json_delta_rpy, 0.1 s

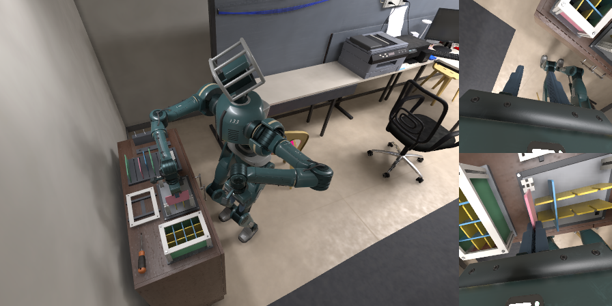R 480 29 951, 0 0 -100, -34 -94 0, 3. L 349 330 1078, 0 0 -100, 0 -100 0, 44. Base. Camera 741 727 1975, -46 -52 -72, -75 67 -1

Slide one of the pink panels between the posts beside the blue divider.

{"right": {"position": {"x": 0.0, "y": 0.0, "z": -4.7}, "grip": 0.00}}
